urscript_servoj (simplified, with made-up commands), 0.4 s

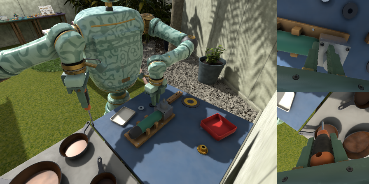R joints 91 65 -69 120 146 -136 -136, 399 -308 271, -1 -3 -100, 88 -47 1, 30. L joints 82 16 -90 100 110 -108 126, 414 16 104, 0 0 -100, -11 99 0, 17. Torso joints 345. Base. Camera 839 -375 585, -67 45 -58, 59 81 -5
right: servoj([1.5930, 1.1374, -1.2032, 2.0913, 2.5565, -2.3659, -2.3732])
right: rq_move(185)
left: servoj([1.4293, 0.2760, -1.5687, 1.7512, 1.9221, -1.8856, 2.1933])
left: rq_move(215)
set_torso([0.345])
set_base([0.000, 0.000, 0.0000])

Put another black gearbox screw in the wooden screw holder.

right: rq_move(255)
left: servoj([1.4174, 0.2765, -1.5717, 1.7506, 1.9050, -1.8767, 2.1896])
set_base([0.000, 0.000, -0.0002])
